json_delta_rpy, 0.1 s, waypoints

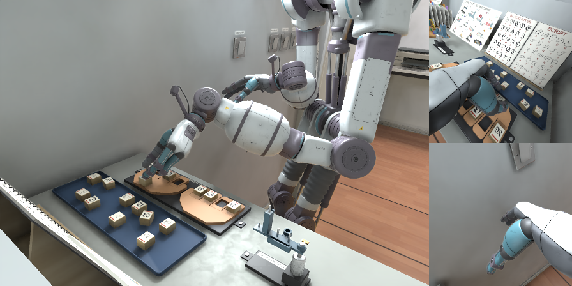R 335 -85 145, 82 -3 -58, -4 -100 0, 119, tips 21 -14 152, 30 130 154, 6 130 155. L 667 278 64, 75 0 -67, 0 -100 0, 21, tips 21 -29 153, 22 -87 155, 9 -54 92. Base. Camera 684 1030 474, -23 -88 -41, -97 23 4

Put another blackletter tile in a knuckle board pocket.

{"right": {"position": {"x": 0.7, "y": -0.5, "z": -0.1}, "rotation": {"roll": -0.1, "pitch": -0.7, "yaw": 0.0}, "thumb": {"thumb_x": -0.1, "thumb_y": 0.1, "thumb_z": 0.0}, "index": {"index_x": 0.0, "index_y": -0.1, "index_z": 0.0}}, "left": {"position": {"x": 0.9, "y": 2.9, "z": 0.5}, "rotation": {"roll": -0.4, "pitch": 2.4, "yaw": -18.8}, "grip": 0.17, "thumb": {"thumb_x": -0.2, "thumb_y": -0.1, "thumb_z": 0.0}, "index": {"index_x": -0.1, "index_y": 0.2, "index_z": 0.0}, "middle": {"middle_x": -0.1, "middle_y": -0.3, "middle_z": -0.1}}, "base": {"forward": 0.0, "left": -0.1, "turn_left": 0.0}}
